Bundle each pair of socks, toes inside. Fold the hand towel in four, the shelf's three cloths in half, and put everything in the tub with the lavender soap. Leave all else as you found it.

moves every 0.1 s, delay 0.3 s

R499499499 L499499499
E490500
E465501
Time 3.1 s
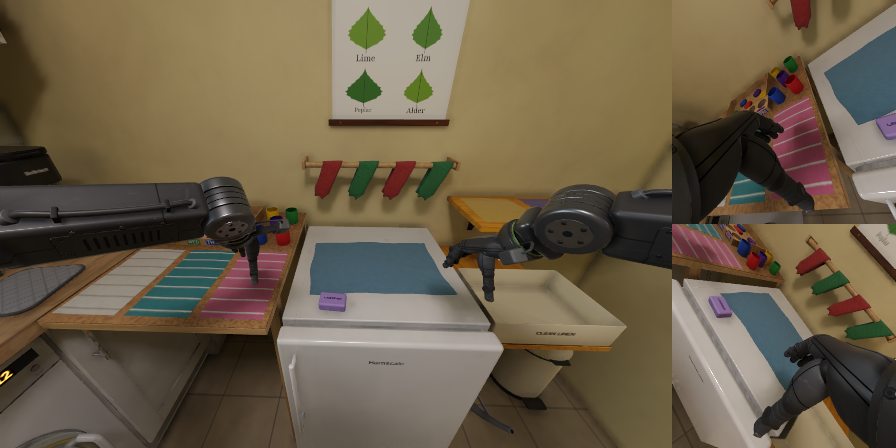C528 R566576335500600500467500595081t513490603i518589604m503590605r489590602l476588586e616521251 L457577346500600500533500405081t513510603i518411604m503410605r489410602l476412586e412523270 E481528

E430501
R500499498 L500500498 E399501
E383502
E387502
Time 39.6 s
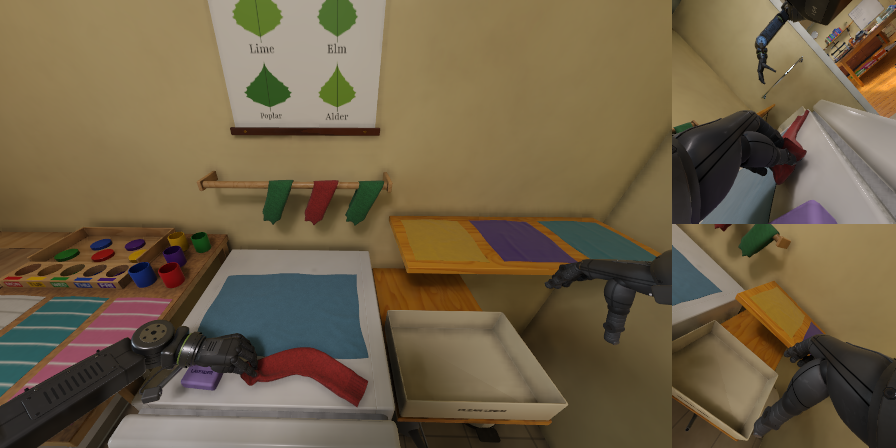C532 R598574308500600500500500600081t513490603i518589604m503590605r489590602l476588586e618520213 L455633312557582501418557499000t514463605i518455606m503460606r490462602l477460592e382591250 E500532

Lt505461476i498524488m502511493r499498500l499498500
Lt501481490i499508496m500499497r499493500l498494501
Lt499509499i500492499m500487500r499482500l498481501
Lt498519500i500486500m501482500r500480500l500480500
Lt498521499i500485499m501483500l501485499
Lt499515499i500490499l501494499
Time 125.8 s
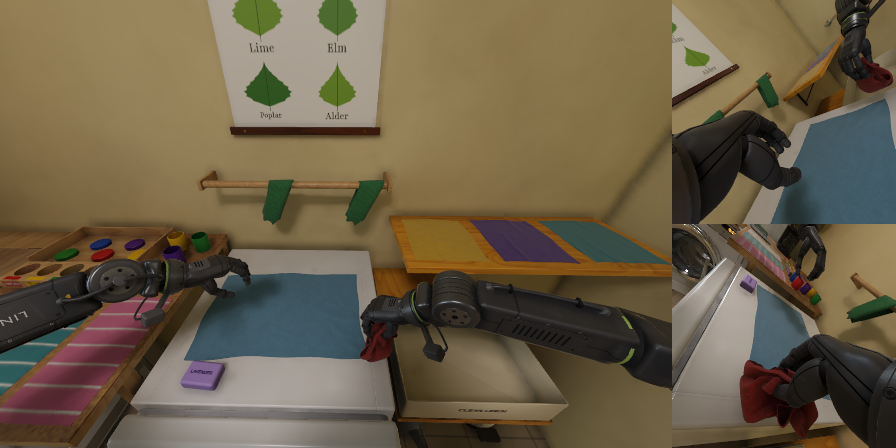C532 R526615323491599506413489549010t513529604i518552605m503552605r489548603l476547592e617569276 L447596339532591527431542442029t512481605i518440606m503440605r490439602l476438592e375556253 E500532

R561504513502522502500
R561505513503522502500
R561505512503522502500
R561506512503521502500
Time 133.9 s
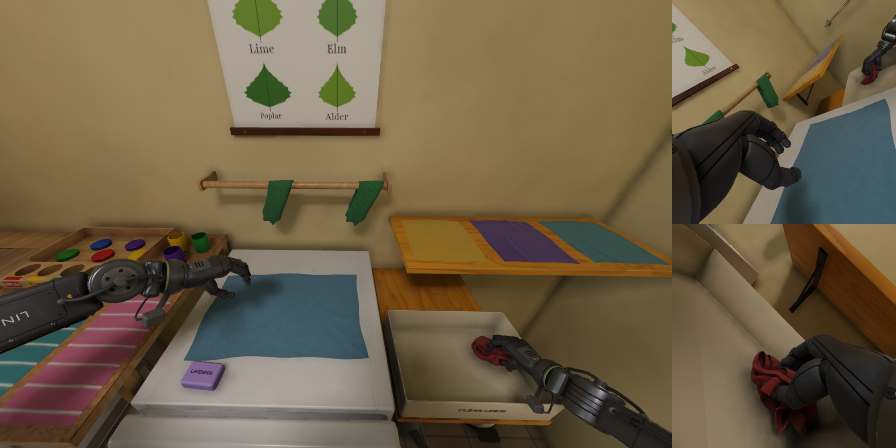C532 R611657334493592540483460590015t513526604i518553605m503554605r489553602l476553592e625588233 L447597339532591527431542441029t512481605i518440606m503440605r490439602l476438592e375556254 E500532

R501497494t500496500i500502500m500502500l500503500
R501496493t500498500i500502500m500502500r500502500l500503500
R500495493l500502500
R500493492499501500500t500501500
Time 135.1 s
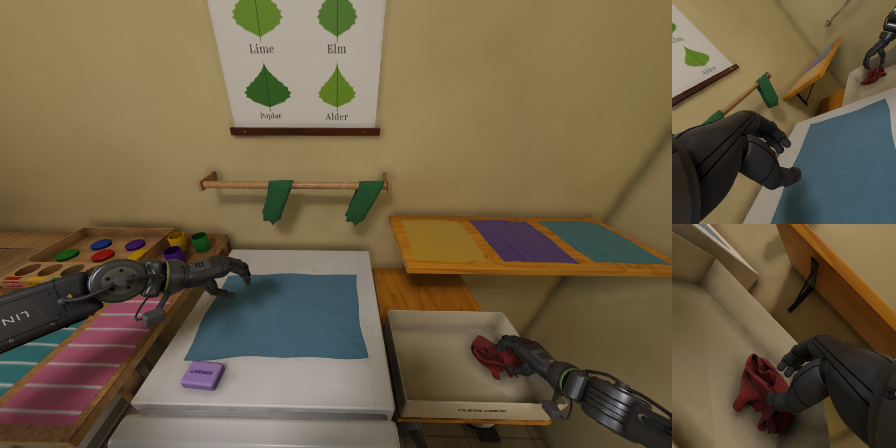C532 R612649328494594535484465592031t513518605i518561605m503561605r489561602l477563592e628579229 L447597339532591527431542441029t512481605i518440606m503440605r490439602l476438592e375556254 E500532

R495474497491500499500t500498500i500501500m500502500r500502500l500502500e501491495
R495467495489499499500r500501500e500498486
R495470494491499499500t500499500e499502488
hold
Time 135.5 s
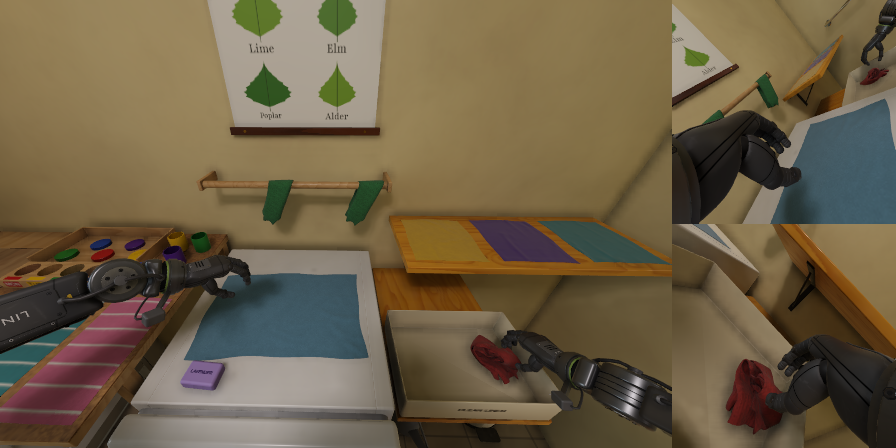C532 R613642326497596527484473595033t513516605i518562605m503562606r489563602l477564592e631567231 L447596339532591527431542441029t512481605i518440606m503440605r490439602l476438592e375556254 E500532

R498493498498499500500
hold
hold
hold
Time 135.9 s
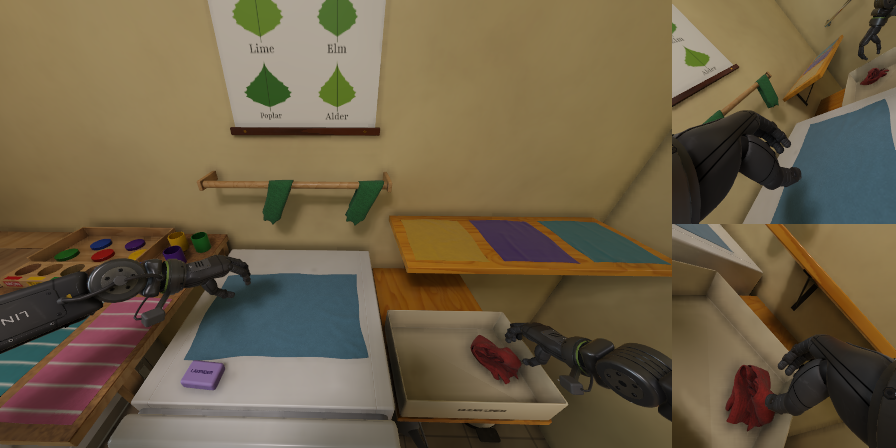C532 R611634325498598518483482597036t513515605i518563605m503564606r489564602l477566592e631567227 L447596339532591527431542442029t512481605i518440606m503440605r490439602l476438592e375556254 E500532

L499496508500495495500
L498493517499489490500
R500499499 L497490525498485486500
L497490526498483485500
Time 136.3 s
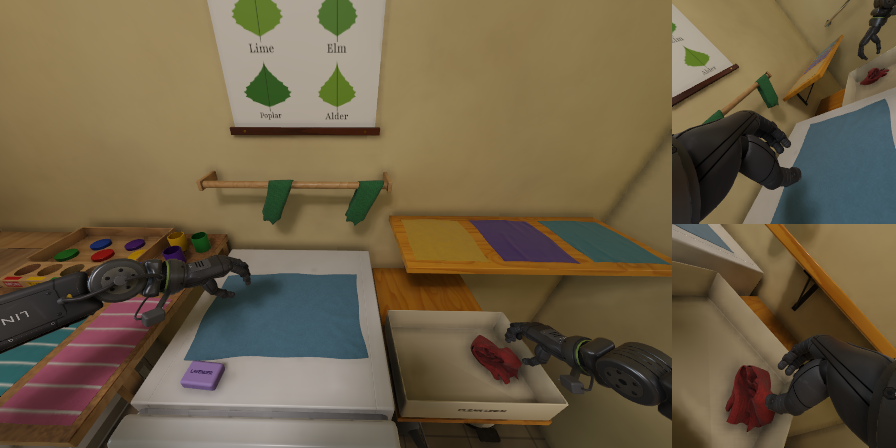C532 R611634325497598517482482597036t513515605i518563605m503564606r489564602l477566592e631567227 L447596340533591527431542441029t512481605i518440606m503440605r490439602l476438592e375556254 E500532

L499491526498483485500
Re501500501 L500491524499483484500e507477516
L500491523499484484500
L497491523499483485500
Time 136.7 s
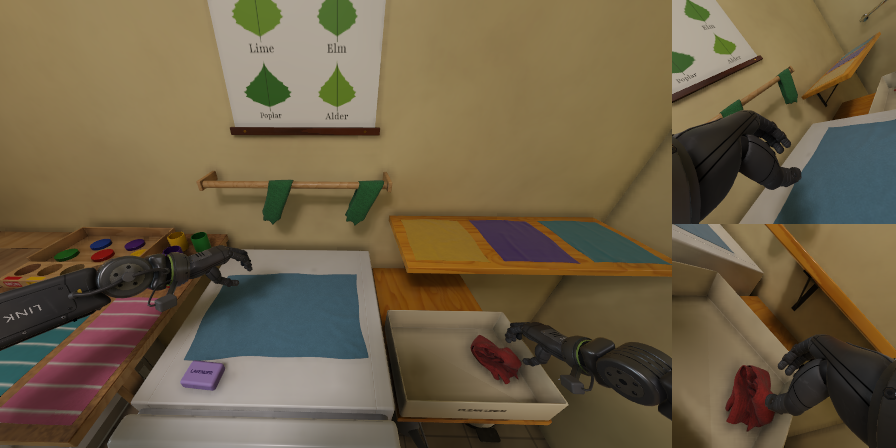C532 R611634325497598517482482597036t513515605i518563605m503564606r489564602l477566592e631567227 L446593347541586531448549430029t512481605i518440606m503440605r490439602l476438592e376556256 E500532

L495492523498482486500e515466520
L495493523498482486500e514475519
L496495523498482485500e512486518
L497495522499482485500e511493518
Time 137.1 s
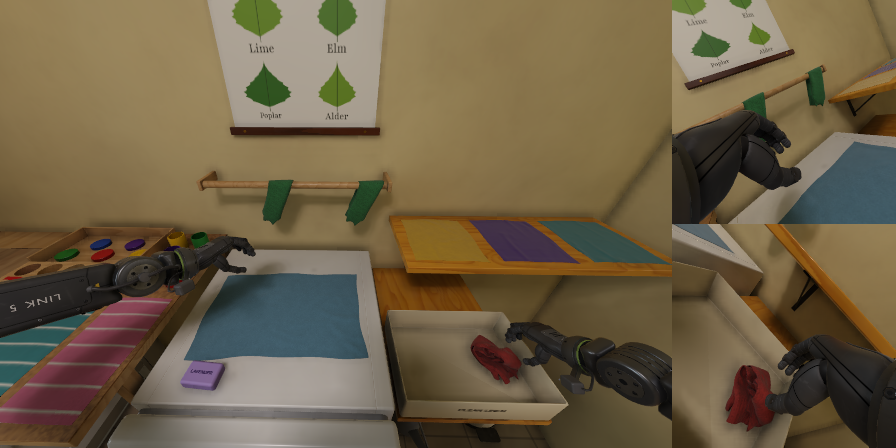C532 R611634325497598517482482597036t513515605i518563605m503564606r489564602l477566592e631567227 L447590356550578538472556422029t512481605i518440606m503440605r490439602l476438592e379547262 E500532

L498496521499483485500e510498517
L499497519498483485500e509502516
L499497518498483485500e508504515
L500497518498483485500e508508516
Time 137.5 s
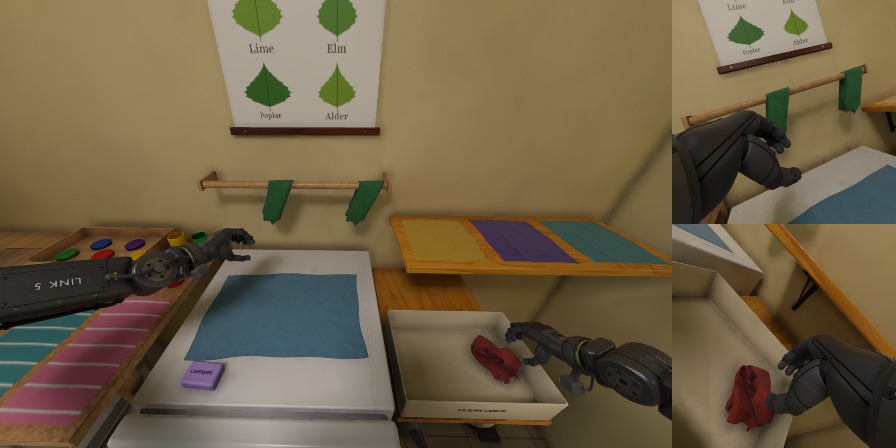C532 R611634325497598518483482597036t513515605i518563605m503564606r489564602l477566592e631567227 L446588364554570547499556417029t512481605i518440606m503440605r490439602l476438592e383541268 E500532

L500498517499482485500e508510516
L500499517499483485500e508513516
L499500516499486483500e506518514
L499500515499489482500e503521510
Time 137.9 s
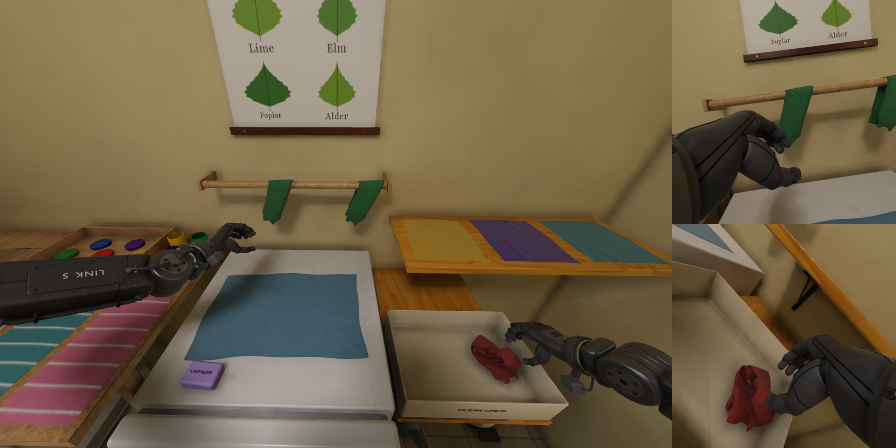C532 R611634325497598518482482597036t513515605i518563605m503564606r489564602l477566592e630567226 L446587371556562556524552418029t512481605i518440606m503440605r490439602l476438592e386542273 E500532

L499501515499493479500e501525507
L499502514500496478500e500534506
Re501496503 L499503514500498477500e499543502
L499504514501499477500e500552500
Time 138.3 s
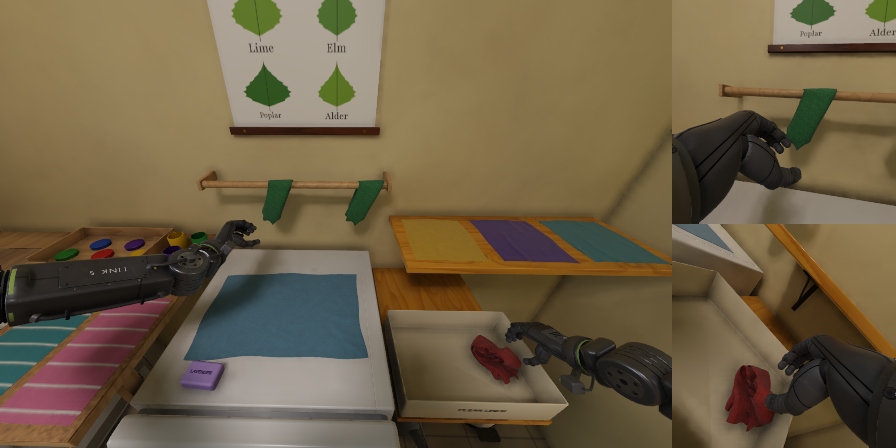C532 R611634324497598517482482597036t513515605i518563605m503564606r489564602l477566592e630567226 L446587377557552564547544423029t512481605i518440606m503440605r490439602l476438592e387547277 E500532

L498505513501499477500e502555498
L498504513501499477500e506556498
L499504512501499477500e510555498
L499504512501499477500e514554498
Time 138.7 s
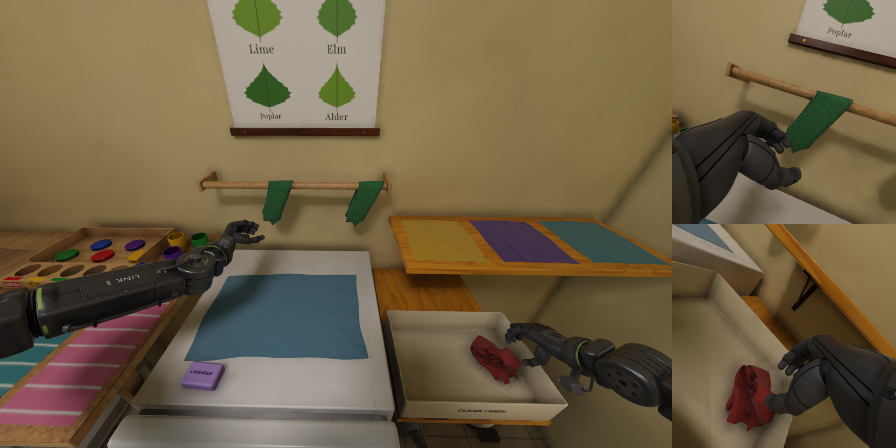C532 R611634324497598517483482597036t513515605i518563605m503564606r489564602l477566592e630567227 L447588382567536565558529424029t512481605i518440606m503440605r490439602l476438592e387560278 E500532

L499505511501499477500e518553498
L499506511501498476500e522551498
L499506510501498476500e525548499
L499506510501498476500e528545499
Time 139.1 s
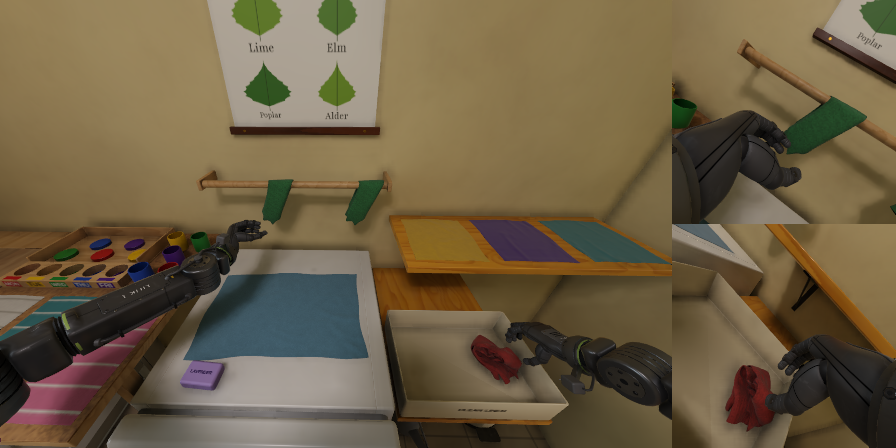C532 R611634324497598518482482597036t513515605i518563605m503564606r489564602l477566592e630567226 L447588387574517566564513424029t512481605i518440606m503440605r490439602l476438592e390577278 E500532

L499506510501499477500e530542500
L500506510501499477500e533538500
L500507509501499477500e534535501
L501508508500499477500e536532501
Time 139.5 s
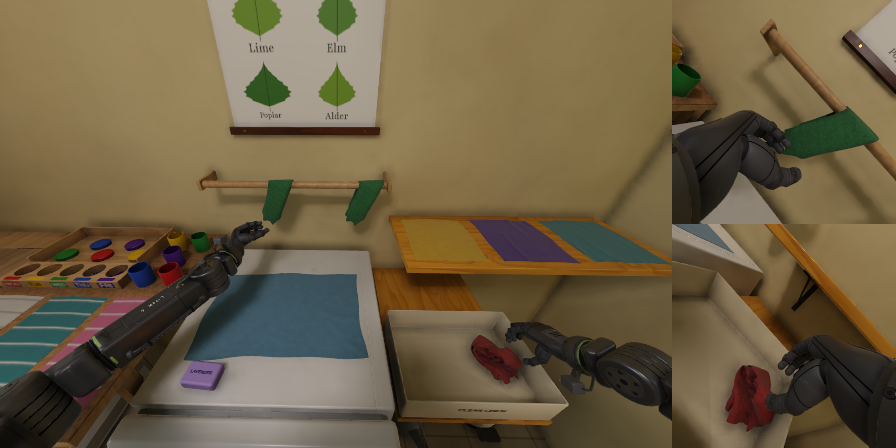C532 R611634324497598517482482597036t513515605i518563605m503564606r489564602l477566592e630567226 L447590391574496567567496425029t512481605i518440606m503440605r490439602l476438592e397593277 E500532

L501509507500499476500
L501509507500499476500
L501509507501499476500
L501510507501500477500
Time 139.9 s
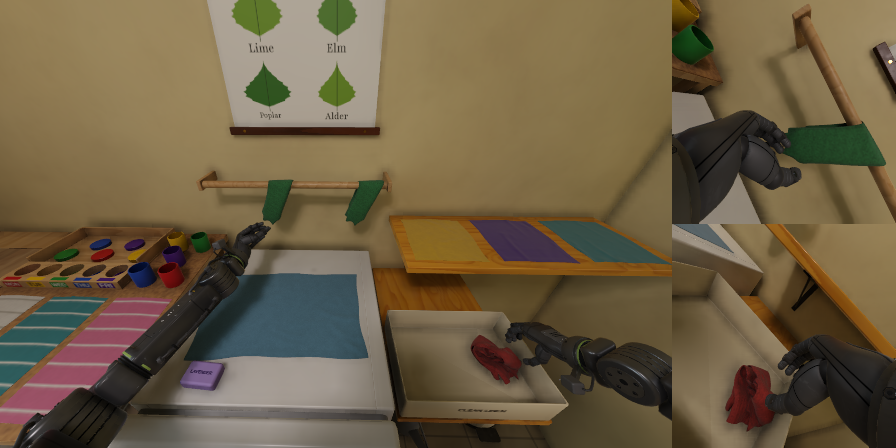C532 R611634324497598517482482597036t513515605i518563605m503564606r489564602l477566592e630567226 L447592395570474567563476426029t512481605i518440606m503440605r490439602l476438592e411608277 E500532

L501510507500500477500
L501510507500500477500
L502509507500499477500
L502509508500499477500
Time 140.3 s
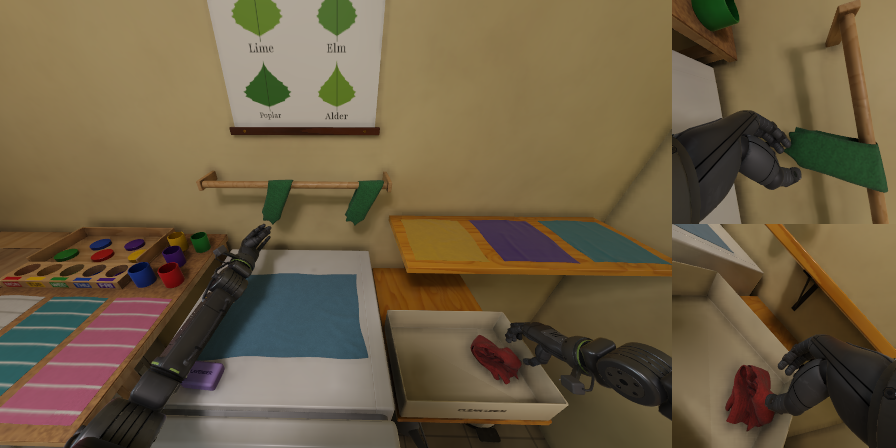C532 R611634324497598517483482597036t513515605i518563605m503564606r489564602l477566592e630567226 L447595397560456567554461426029t512481605i518440606m503440605r490439602l476438592e422614278 E500532

L502508509500499477500
L501507510500500477500
L501506510500500477500e523496511
L501506511500500477500e519493513
